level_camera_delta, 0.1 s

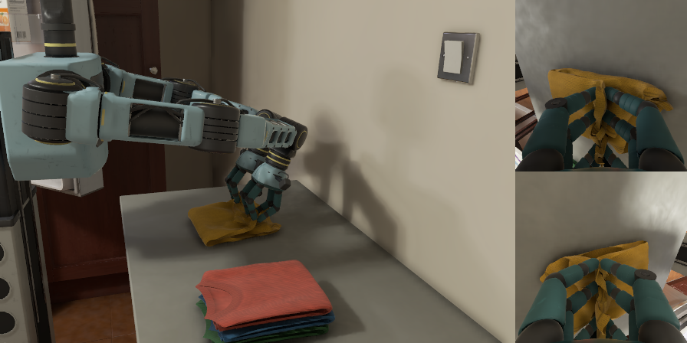R -1 453 1073, -38 92 -12, -85 -40 -35, 0, tips 19 -10 128, 19 6 128, -19 8 129, -19 -8 128. L -44 454 1183, -36 92 -17, 85 40 33, 1, tips 19 10 128, 19 -7 128, -19 -10 129, -19 7 128. Base. Camera 1292, 1 30 95, 100 -2 0

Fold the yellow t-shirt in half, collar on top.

R502505501500500501500t500517492i500477485m500473483r500525484 L503505502500500500499t500484492i500525484m500526483r500476485
